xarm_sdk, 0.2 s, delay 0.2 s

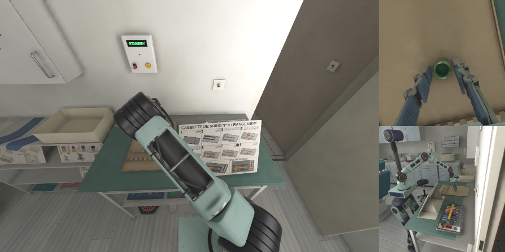R 602 325 43, 24 0 -97, 0 -100 0, 42. Base. Camera 2 132 683, 72 -3 -69, -4 -100 0
arm.set_servo_cartesian([601.8, 324.7, 43.0, 179.9, -14.1, 0.1])
arm.set_gripper_position(260)
base.move(0.0, 0.0, 0.0)

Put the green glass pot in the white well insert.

arm.set_servo_cartesian([602.2, 324.1, 41.3, 179.9, -14.6, 0.1])
arm.set_gripper_position(155)
base.move(0.0, 0.1, 0.0)
